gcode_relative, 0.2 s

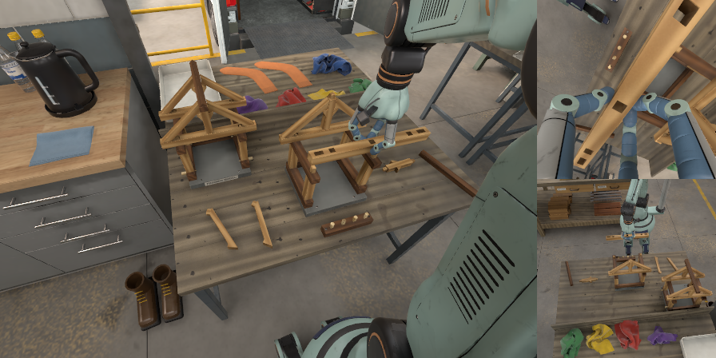R 374 -161 1118, -5 0 -100, 100 -1 -5, 16, tips 0 -25 147, 7 9 142, -7 9 142. Base. Head -17 53. Camera 43 188 1526, 58 -18 -80, -30 -96 0

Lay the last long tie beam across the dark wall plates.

G91 G1 X23.7 Y-3.5 Z-28.5 A0.0 B0.0 C0.0 S1.7
